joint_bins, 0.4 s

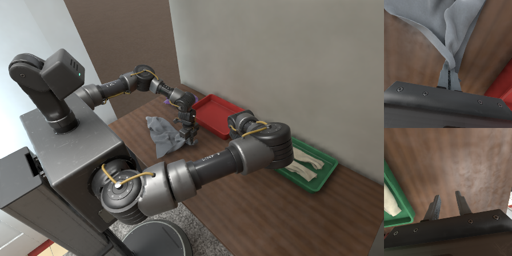R joints 96 29 -119 96 -64 3 66, 533 -249 951, -1 0 -100, -100 1 1, 36. L joints 85 6 -116 79 -63 1 77, 536 84 882, 0 0 -100, 100 6 0, 3. Torso joints 832. Base. Camera 44 -563 1755, 45 57 -68, 72 -68 -9

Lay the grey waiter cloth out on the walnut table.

129 134 128 134 128 124 128 84 122 100 130 103 125 132 125 0 128 128 128 128
